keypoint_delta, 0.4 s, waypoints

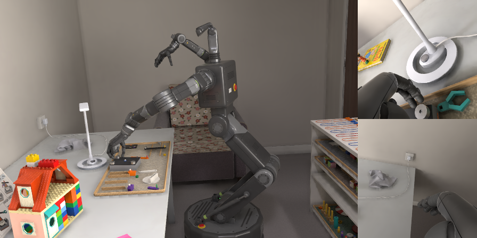R -122 218 2477, -12 91 -40, -96 0 29, 96, tips 15 -12 123, 21 106 124, 4 106 125, -13 107 122, -28 104 102. L -381 640 1814, 0 100 2, 98 0 21, 34, tips 15 -22 125, 24 -71 126, 6 -71 125, -10 -40 66, -22 -40 59. Base. Camera 696, -2 24 97, 100 7 0

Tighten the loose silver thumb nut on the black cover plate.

R499500500502499500502500500 L500499501482500534516501464t500500500i500500500m500500500r500500500l500500500
